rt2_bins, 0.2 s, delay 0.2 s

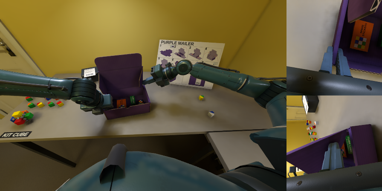R 527 -120 136, 40 74 -55, -1 -59 -80, 0. L 443 103 70, 42 -1 -91, -2 -100 0, 9. Base. Head -13 43. Camera 109 -18 444, 71 -16 -69, -22 -98 0

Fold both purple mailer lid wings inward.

0 145 134 126 128 126 126 255 128 128 128 128 128 128 255 128 128 128 128 128
